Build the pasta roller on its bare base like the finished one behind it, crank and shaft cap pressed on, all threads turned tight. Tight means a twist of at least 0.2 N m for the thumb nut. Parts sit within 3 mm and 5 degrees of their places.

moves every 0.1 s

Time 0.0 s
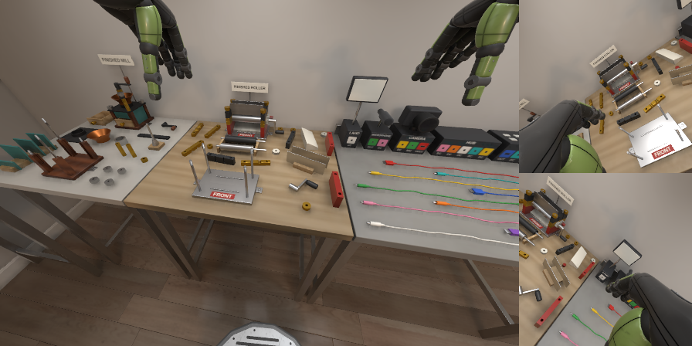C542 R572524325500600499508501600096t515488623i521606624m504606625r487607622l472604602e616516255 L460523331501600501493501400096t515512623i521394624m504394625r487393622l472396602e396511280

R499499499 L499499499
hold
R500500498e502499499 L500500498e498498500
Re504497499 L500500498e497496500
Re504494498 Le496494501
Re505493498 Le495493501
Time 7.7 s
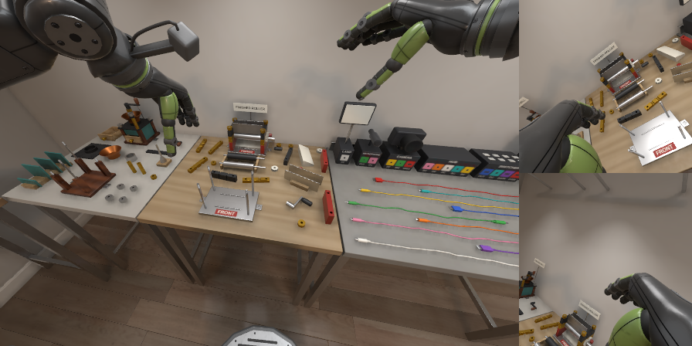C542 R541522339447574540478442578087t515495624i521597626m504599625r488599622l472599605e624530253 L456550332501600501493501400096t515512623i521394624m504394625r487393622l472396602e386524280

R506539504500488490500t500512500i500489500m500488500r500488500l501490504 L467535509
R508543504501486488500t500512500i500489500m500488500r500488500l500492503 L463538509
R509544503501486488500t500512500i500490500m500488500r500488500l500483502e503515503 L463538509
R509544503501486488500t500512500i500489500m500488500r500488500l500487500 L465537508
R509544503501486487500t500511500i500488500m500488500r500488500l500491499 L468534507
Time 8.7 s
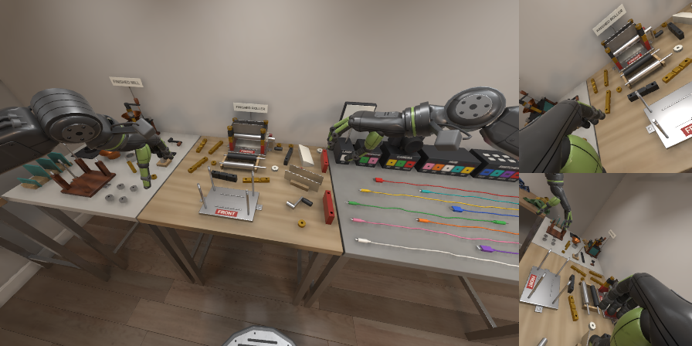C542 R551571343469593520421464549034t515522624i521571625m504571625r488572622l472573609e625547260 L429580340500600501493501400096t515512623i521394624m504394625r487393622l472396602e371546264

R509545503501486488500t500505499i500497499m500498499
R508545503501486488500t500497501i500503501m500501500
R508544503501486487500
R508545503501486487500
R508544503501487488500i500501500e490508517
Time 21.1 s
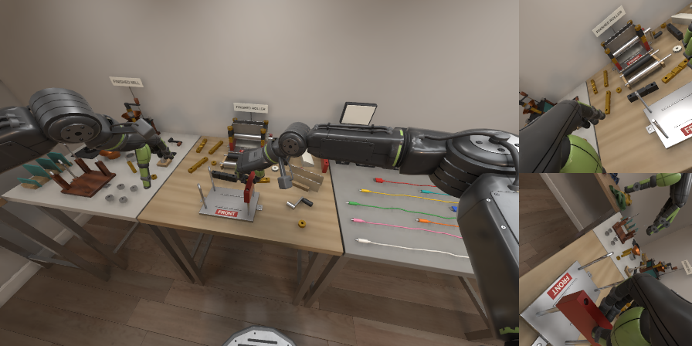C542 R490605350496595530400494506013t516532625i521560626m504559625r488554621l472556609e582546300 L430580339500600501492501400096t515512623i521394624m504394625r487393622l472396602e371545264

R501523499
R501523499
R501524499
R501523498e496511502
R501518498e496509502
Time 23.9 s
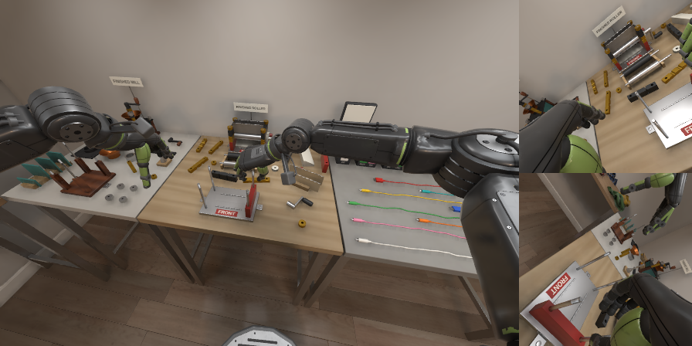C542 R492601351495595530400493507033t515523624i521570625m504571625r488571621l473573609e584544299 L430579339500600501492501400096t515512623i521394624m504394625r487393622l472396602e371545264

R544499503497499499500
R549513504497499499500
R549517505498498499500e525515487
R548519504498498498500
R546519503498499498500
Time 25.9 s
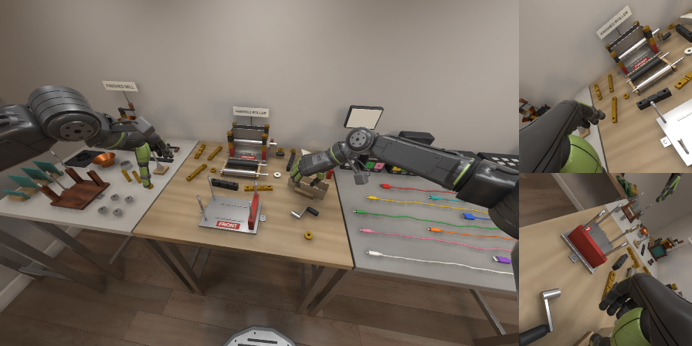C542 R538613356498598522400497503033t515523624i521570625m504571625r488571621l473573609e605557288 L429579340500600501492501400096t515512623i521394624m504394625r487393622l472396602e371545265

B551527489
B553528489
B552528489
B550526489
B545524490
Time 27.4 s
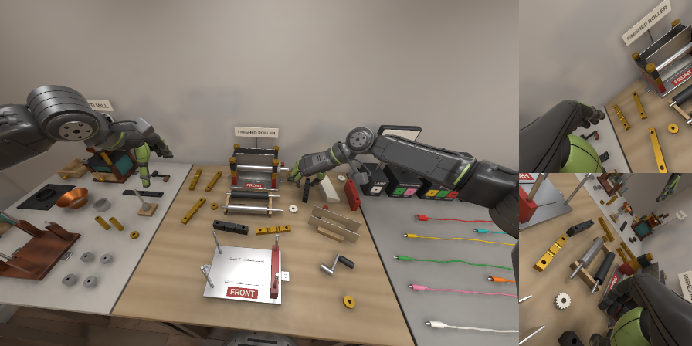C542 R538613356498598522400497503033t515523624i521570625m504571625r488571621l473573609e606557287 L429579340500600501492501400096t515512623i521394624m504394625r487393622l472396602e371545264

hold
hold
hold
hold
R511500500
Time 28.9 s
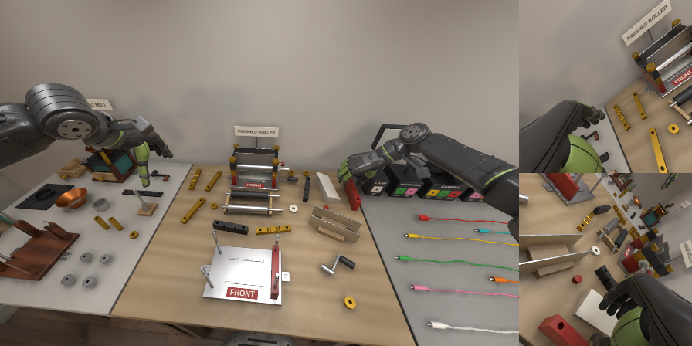C542 R581616359500599516400500499033t515523624i521570625m504571625r488571621l473573609e611560281 L429579340500600501492501400096t515512623i521394624m504394625r487393622l472396602e371545264

R520500501499499499500
R510501500
R503499500500500499500
hold
hold
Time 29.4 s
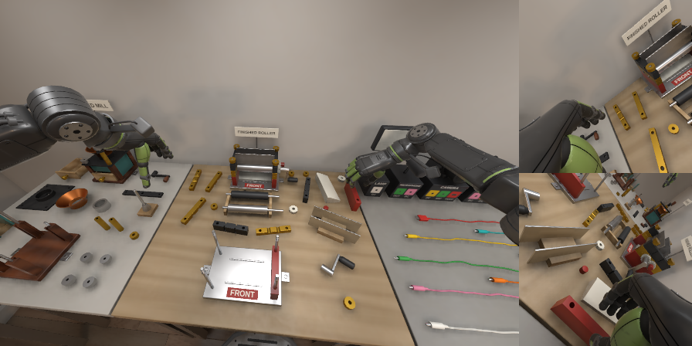C542 R587617359501599515400502498033t515523624i521570625m504571625r488571621l473573609e610560282 L429579339500600501492501400096t515512623i521394624m504394625r487393622l472396602e371545264

hold
hold
R499506499
R499514499
R500517499
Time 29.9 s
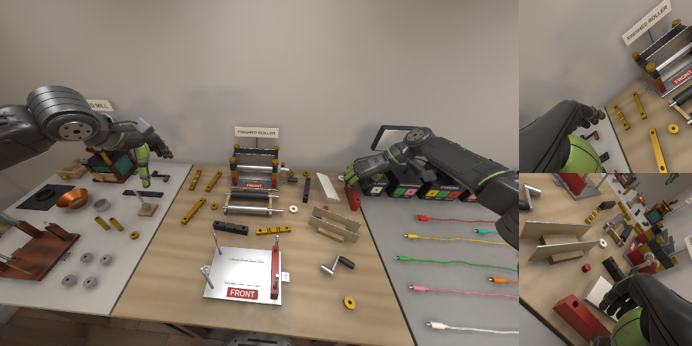C542 R587621359501599515400502498033t515523624i521570625m504571625r488571621l473573609e609562283 L429579340500600501492501400096t515512623i521394624m504394625r487393622l472396602e371545264

R500515499t500506500i500495500m500495500r500495500l500495500
R500513499
R500510498t500506500i500495500m500495500l500495500
R500505498t500505500i500495500m500495500r500495500l500495500
Rt500504500i500495500m500495500r500495500l500495500
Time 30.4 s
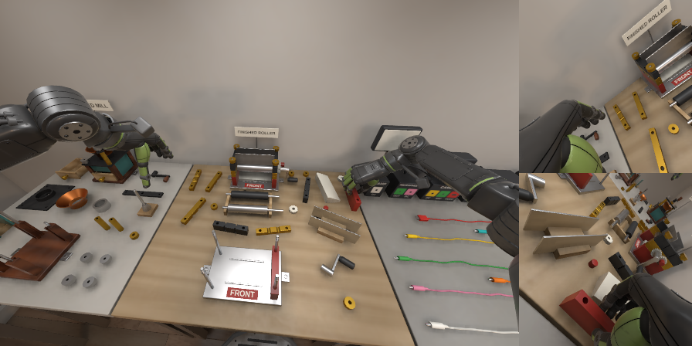C542 R587627359501599515400502498019t515530625i521564626m504564625r488565621l473566609e609565283 L429579339500600501492501400096t515512623i521394624m504394625r487393622l472396602e371545264

Rt500504500i500499500m500495500r500495500l500495500
Rt500505500i500501500m500495500r500495500l500495500
Rt500500499m500497500r500495500l500495500
Rt501507498i500493499m500498499r500495500l500496500
Rt502516494i500489497m500496497r500497500l500497500
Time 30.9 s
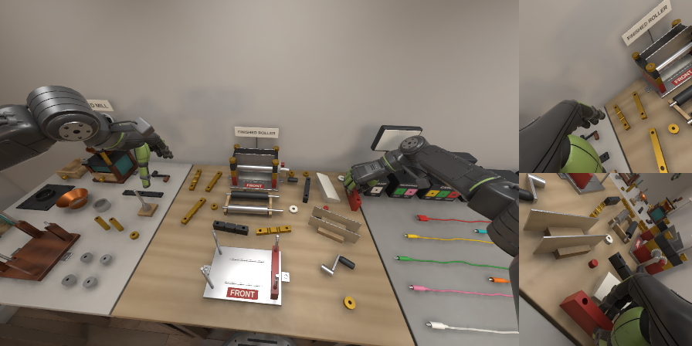C542 R587627359501599515400502498015t515532624i521562626m504561626r488558622l472559609e609565283 L429579340500600501492501400096t515512623i521394624m504394625r487393622l472396602e371545264

Rt502523492i500487496m500494497r500498499
Rt502522492r500497499
R500499499
R500497499
R500488499t501520493
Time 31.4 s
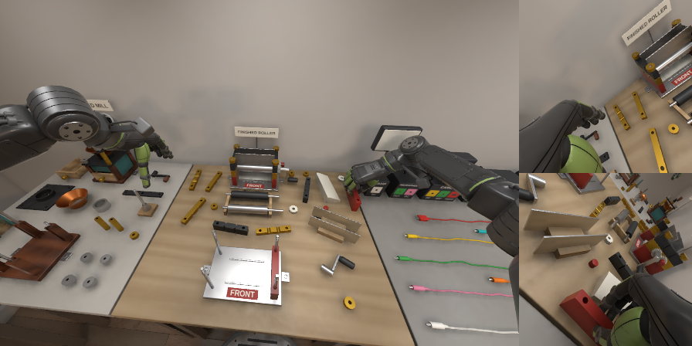C542 R587626359502599515400502498013t516533624i521562626m504560625r487558622l472558609e608565283 L429579339500600501492501400096t515512623i521394624m504394625r487393622l472396602e371545264

R498477498
R487470492e509485493
R474467485501500500500e514482487
R464468479e514482486
R460470476
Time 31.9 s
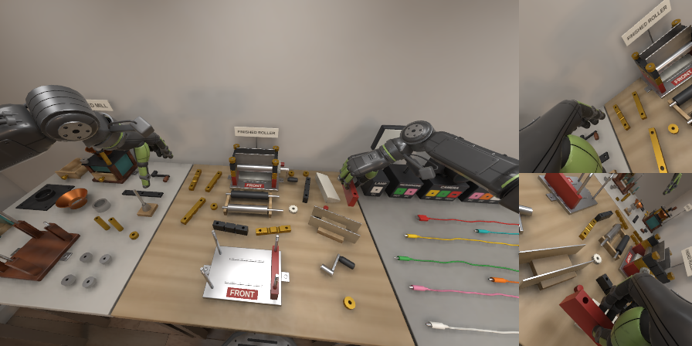C542 R575611353502599516400502498013t516533624i521562626m504560625r487558622l472558609e614557277 L429579339500600501492501400096t515512623i521394624m504394625r487393622l472396602e371545264

R458470475
R457471476
R458471476501499500500
R458471475i499488496r501496498e499484500
R458471475500500500500
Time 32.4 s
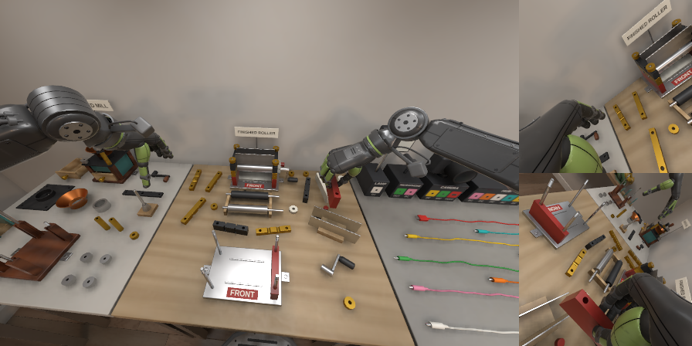C542 R552596340502599517400503498013t516533624i521562626m504560625r488557622l472558609e617550274 L429579340500600501492501400096t515512623i521394624m504394625r487393622l472396602e371545264

R458471475500500500500
R458473475
R457476474500500500500e490484509
R455481474t500520493r500498499e486481512
R454485473500499500500e483482514
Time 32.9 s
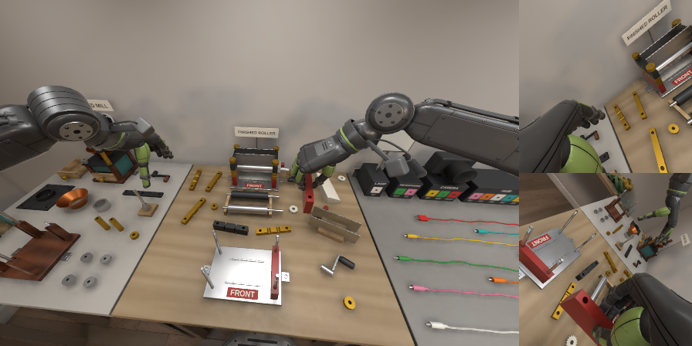C542 R527584326503598517400504497013t516533624i521562626m504560625r488557621l472558609e612541278 L429579340500600501492501400096t515512623i521394624m504394625r487393622l472396602e371545264

R453490472e480484516
R453494472501500500500e477484517
R453498472e473484518
R453501472e469484519
R453503472500500500500e464483519
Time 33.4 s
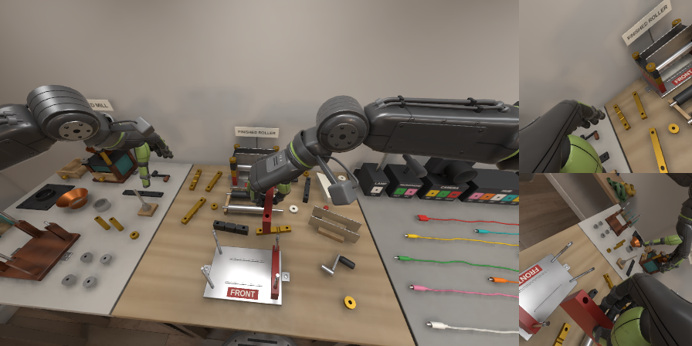C542 R501583311504598518400505497013t516533624i521562626m504560625r487557621l472558609e598531288 L429579340500600501492501400096t515512623i521394624m504394625r487393622l472396602e371545264

R453503472e460482518
R454503472500500500500e457483516
R454502472501499500500e453484514
R455503472e451485511
R459503475e454488507
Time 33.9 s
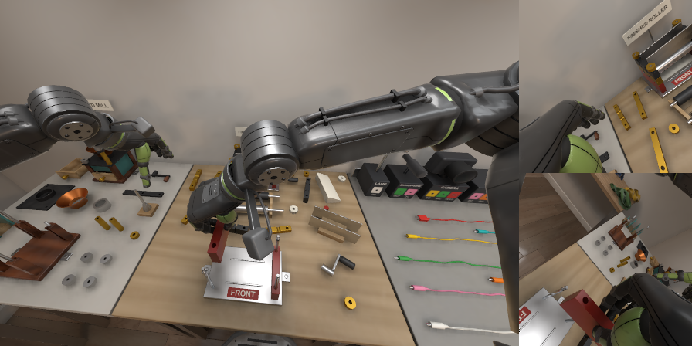C542 R475586297505598519400506496013t516533624i521562626m504560625r487557621l472558609e574522296 L430579340500600501492501400096t515512623i521394624m504394625r487393622l472396602e371545264

R472507482t499520493
R486510490
R496506495
R501501498
hold
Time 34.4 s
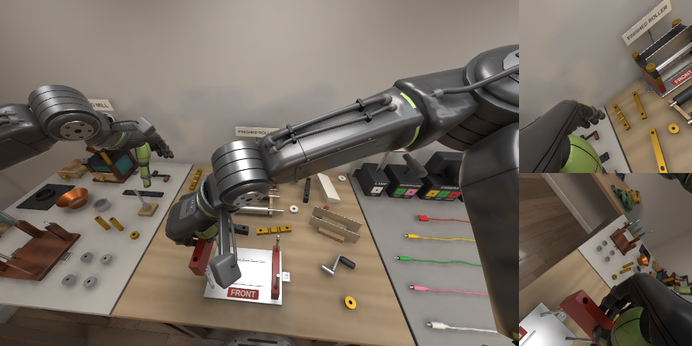C542 R469589293505598519400505496013t515533624i521562626m504560625r487558621l472558609e564520297 L430579340500600501492501400096t515512623i521394624m504394625r487393622l472396602e372545265

hold
hold
R500500500500499500500
R500502500500498499500
R500503500
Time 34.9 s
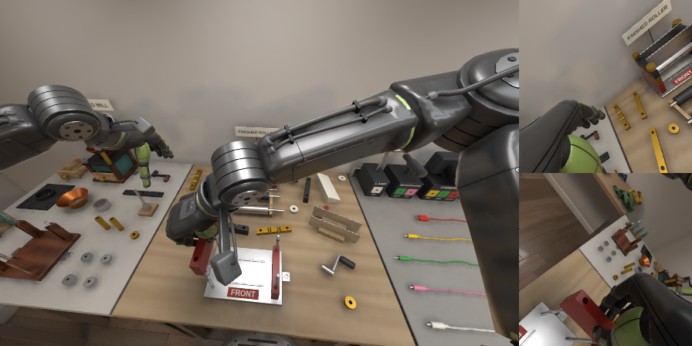C542 R469590293505598519400506494013t515533624i521562626m504560625r487558621l472558609e563521298 L430579340500600501492501400096t515512623i521394624m504394625r487393622l472396602e372545265

R501503499501499500500
R501503499
R501503499
R501503498
R501504498
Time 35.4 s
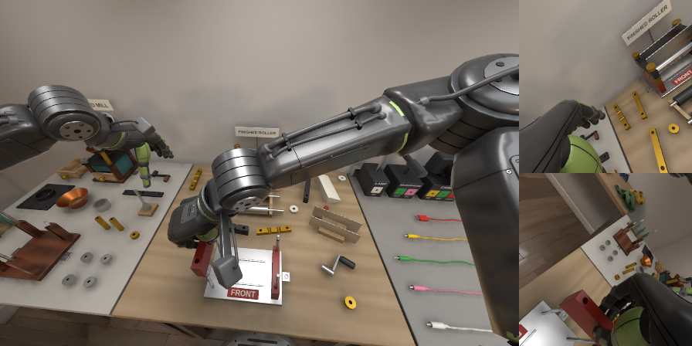C542 R469593294505598520400506494013t515533624i521562626m504560625r487558621l472558609e563522299 L430579340500600501492501400096t515512623i521394624m504394625r487393622l472396602e372545265

R501504499
R501503499
R501503498
R501503498
R501503499
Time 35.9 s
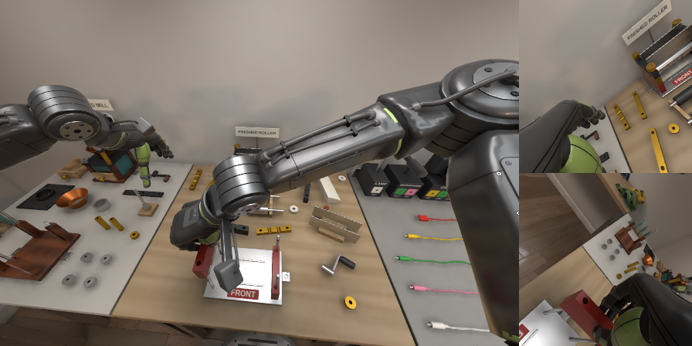C542 R469595294505598520400506494013t515533624i521562626m504560625r487558621l472558609e562524299 L430579340500600501492501400096t515512623i521394624m504394625r487393622l472396602e372545264

R501503499
R501503499499500501500
R502503499
R502501499499500501500
hold
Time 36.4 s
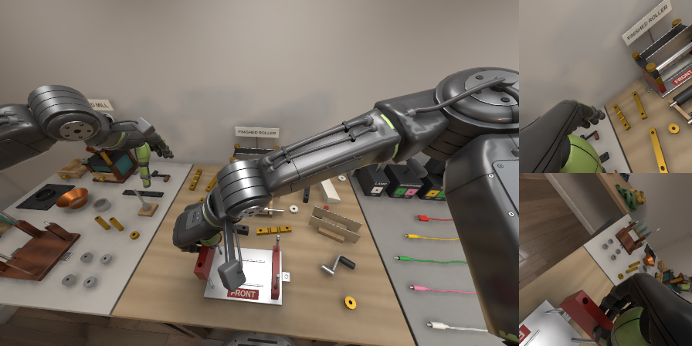C542 R469597294504598518400505494013t515533624i521562626m504560625r487558621l472558609e563526300 L430579340500600501492501400096t515512623i521394624m504394625r487393622l472396602e372545264

R501498499
hold
R501500499
R502507500499500501500
R503514500497500502500e502511504
R502520500498500502500e500513505
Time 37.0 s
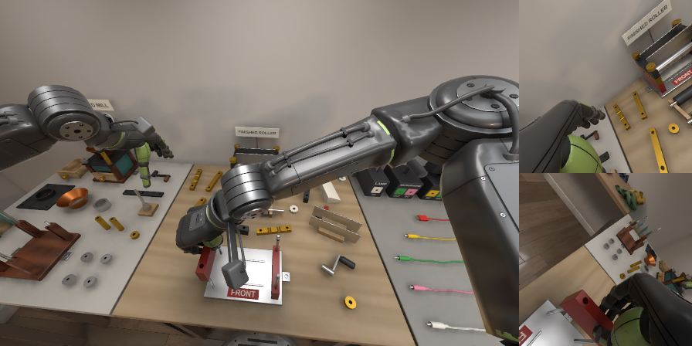C542 R469600294503599517400504494013t515533624i521562626m504560625r487558621l472558609e564529301 L430579340500600501492501400096t515512623i521394624m504394625r487393622l472396602e372545265

R501523499e496514505
R501524498e494515505
R501523498
R501523498
R501523498t499519493i499487495r501496498
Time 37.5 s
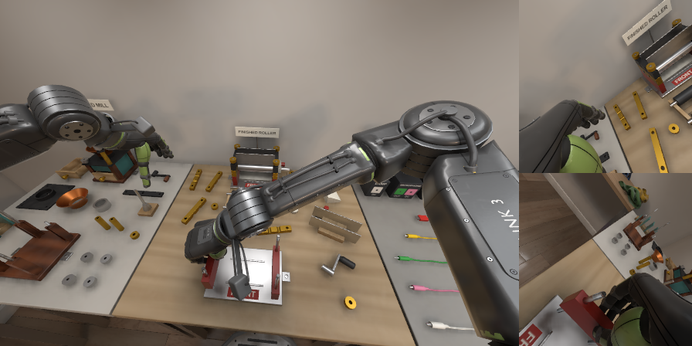C542 R469615294502599516400503494013t515533624i521562626m504560625r487558621l472558609e562538304 L430579340500600501492501400096t515512623i521394624m504394625r487393622l472396602e372545265

R501518499
R501513499
R501509499i500488496r500498499
R501506499t499515495i500491497m501496498
R501502499t500505498i500497499m500499499r500499500
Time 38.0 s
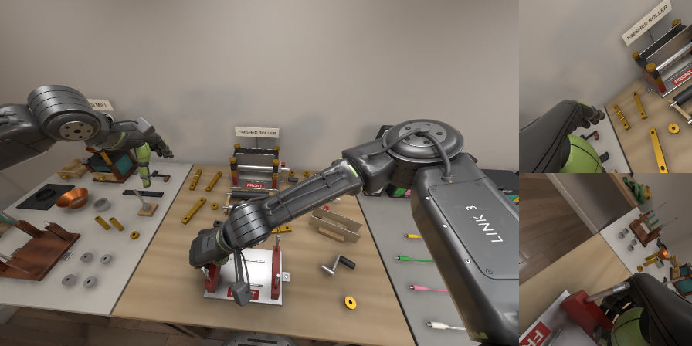C542 R469623294502599516400503493013t515533624i521562625m504560625r488558621l472558609e561544305 L430579340500600501492501400096t515512623i521394624m504394625r487393622l472396602e372545264

Rt500499500i500501500m500501500r500501500l500501500
Rt500497500i500503500m500503500r500503500l500504500
Rt500495500i500505500m500505500r500505500l500506500
R501499499t500493500i500507500m500508500r500510500l499512500
Ri500504500m500506500l500509500
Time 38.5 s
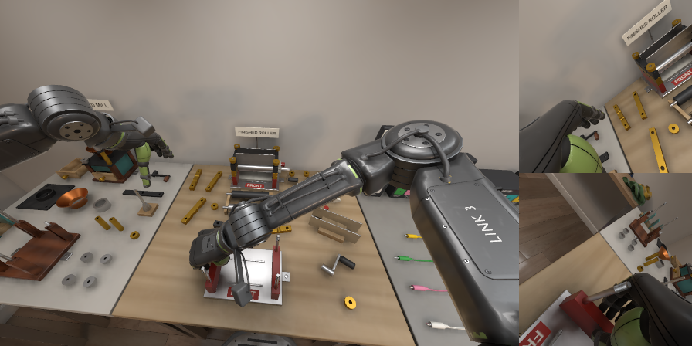C542 R469623294502599516400503493024t515527624i521567625m504566625r488563621l472564609e561544305 L430579340500600501492501400096t515512623i521394624m504394625r487393622l472396602e372545265

Rt500497500l500507500
hold
Rr500501501
hold
hold
R501488498 L508502505500503500500t500495501i500505501m500506500r500506500l500504502
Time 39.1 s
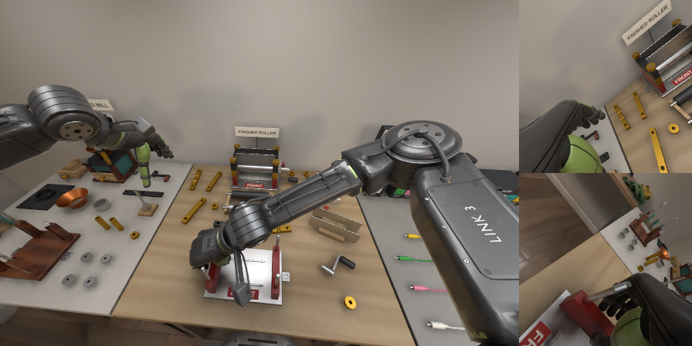C542 R469623294502599516400503493030t515524624i521569625m504569625r488569622l472571609e561544305 L430579340500600501492501400096t515512623i521395624m504394625r487393622l472396602e372545265

R501475498 L516505512500507500500t500489501i500512501m500512500r500512500l500509505
R501462500e502467493 L523508519500511500500t500488501i500514501m500512500r500512500l500508504
R502454500 L529510524500513500500t500488500i500511500m500512500r500512500l500506503
R507450500500501500500 L532511526501515500500t500487501i500505501m500503500r500506500l501505502
R515453502499503500500 L533512527501516500500t500496500i500503500m500504500r500504500l500501500
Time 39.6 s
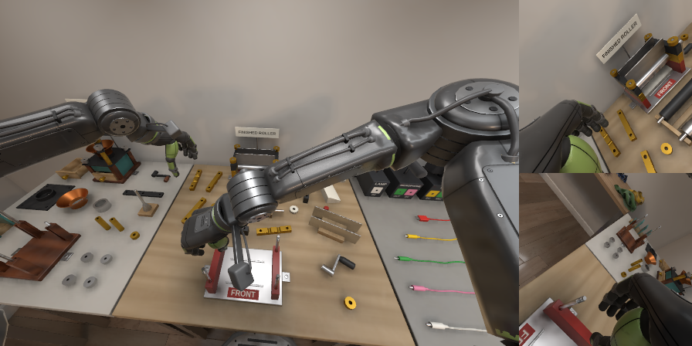C542 R471600295502599516400503495030t515524624i521569625m504569625r488569622l472571609e565529301 L444585353500600500468500405069t515493625i521411626m504409625r488410622l472407608e378543277

R529464507499506501500 L531511526501515500500t500485500i500508500m500504500l500504501
R541477511499508501500e544491484 L528509523501513500500t502471496i500516499m500509499r500501500l500502501
R548486513498510501500e548497481 L522507517501509500500t500497500i500501500m500502500
R549492513498510501500e548503479 L514504511501506500500t500513500i500493500m500498500l501502501
R549494513498511500500e547507477 L507501504l500501500
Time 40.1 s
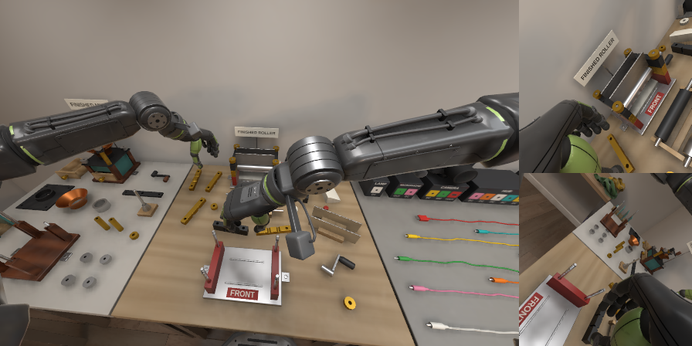C542 R494590301502599512401500512030t515524624i521569625m504569625r488569622l472571609e588524291 L455590363500600501451501413060t515488625i521414626m504413625r488411622l473409609e387544289

R549494513498511500500e546509474 L502499500
R550493513498510501500e544510470
R550493514498510501500 L500499499500500500500
R550494514498511500500
R550494514498511500500
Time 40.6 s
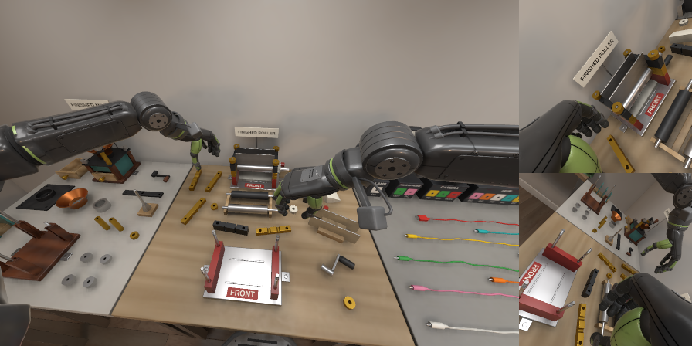C542 R521587309502600508405500532030t515524624i521569625m504569625r488569622l472571609e612531274 L455590363500600501451501413068t515494625i521412626m504412625r488411622l473413610e387544290

R550493515499510500500
R549493514499510501500e524513467
R549493514498510501500e519510469
R549493514498510500500
R549493514498511500500
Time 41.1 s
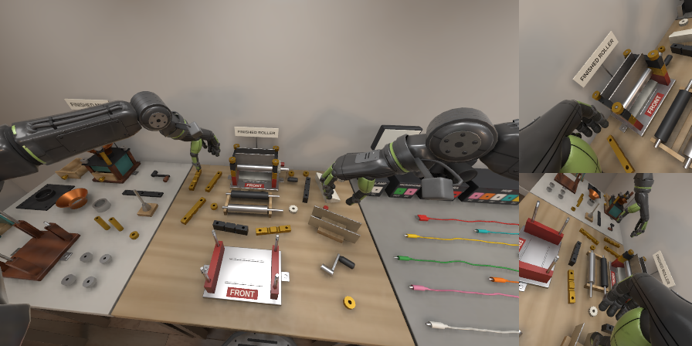C542 R549584318502600504413499550030t515524624i521569625m504569625r488569622l472571609e625538256 L455590363500600501451501413068t515494625i521412626m504412625r488411622l473413610e387544290

R549493514498511500500
R549493514499510500500
R548493514499510501500
R546493513498510501500
R542494512498509500500e503502491
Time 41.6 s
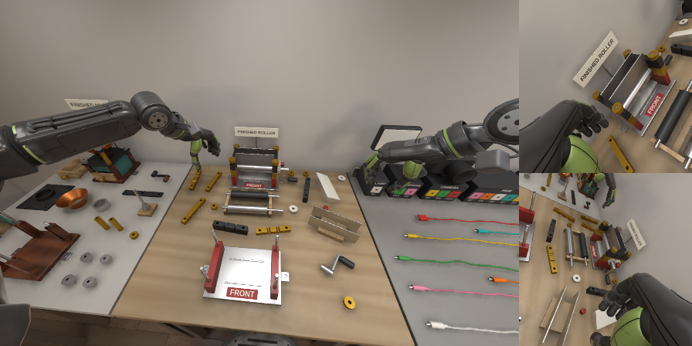C542 R575581326500600501425500566030t515524624i521569625m504569625r488569622l472571609e629544246 L455590363500600501451501413068t515494625i521412626m504412625r488411622l473413610e387544290

R533495509499507500500e501499495
R522496506500505500500e501500496
R510498502
R502498500
hold
hold
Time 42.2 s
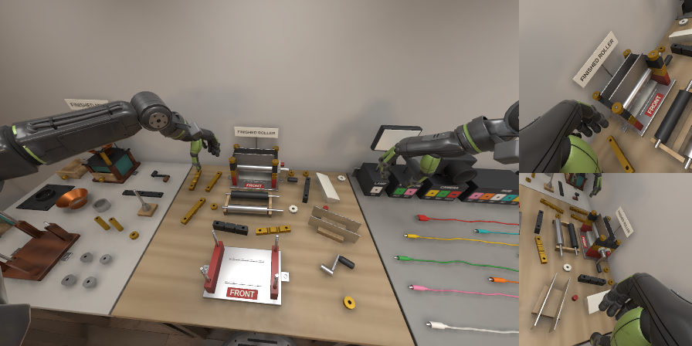C542 R583580328500600500429500570030t515524624i521569625m504569625r488569622l472571609e630544244 L455590363500600501451501413068t515494625i521412626m504412625r488411622l473413610e387544290

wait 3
R498499499 L498498499
hold
L499499499
hold
hold
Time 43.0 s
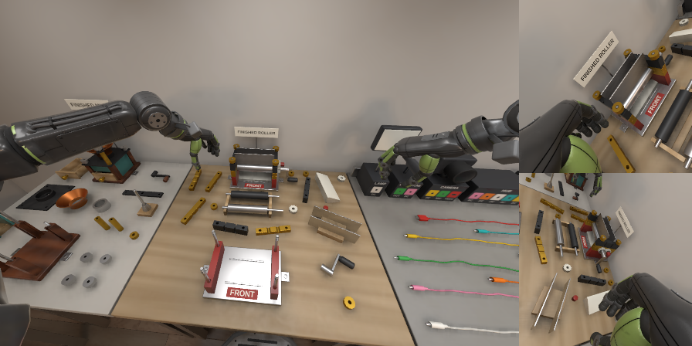C542 R583580328500600500429500570030t515524624i521569625m504569625r488569622l472571609e630544244 L455590363500600501451501413068t515494625i521412626m504412625r488411622l473413610e387544290

B500500497
B500500487
B500500472
B500500458
B500500447
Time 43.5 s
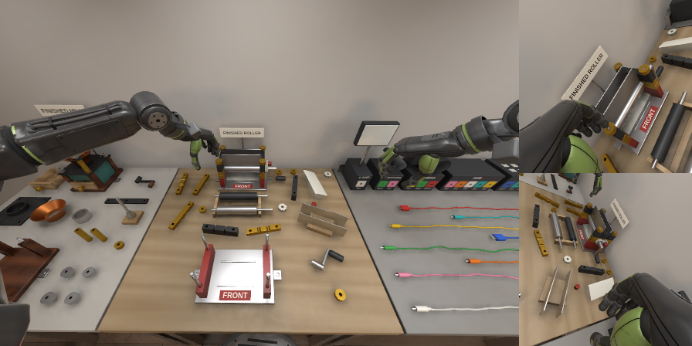C542 R583580328500600500429500570030t515524624i521569625m504569625r488569622l472571609e629544247 L455590363500600501451501413068t515494625i521412626m504412625r488411622l473413610e386544287

B500500438
B500500431
B500500429
B500500428
B499500431
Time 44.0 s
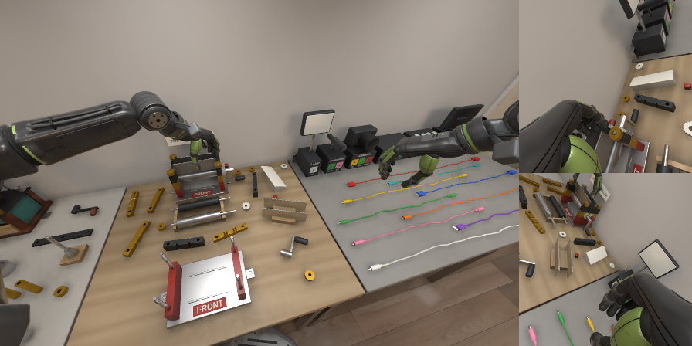C542 R583580328500600500429500570030t515524624i521569625m504569625r488569622l472571609e629544248 L455590363500600501451501413068t515494625i521412626m504412625r488411622l473413610e385544287

B499500437
B500500446
B500501456
B500501469
B500500484
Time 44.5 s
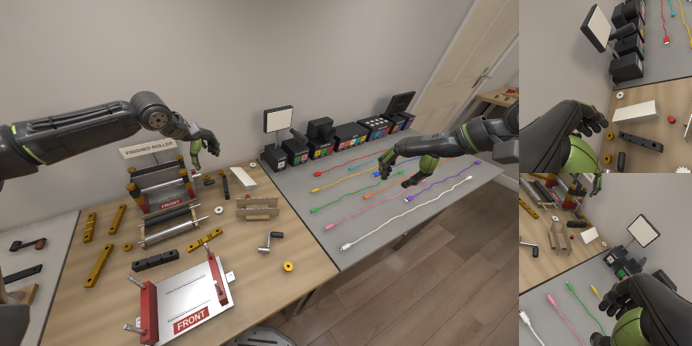C542 R583580328500600500429500570030t515524624i521569625m504569625r488569622l472571609e629544245 L455590363500600501451501413068t515494625i521412626m504411625r488411622l473413610e387544289

hold
hold
L504506503500503500500 B500500500
L510514509500505500500
L516521515500508500500
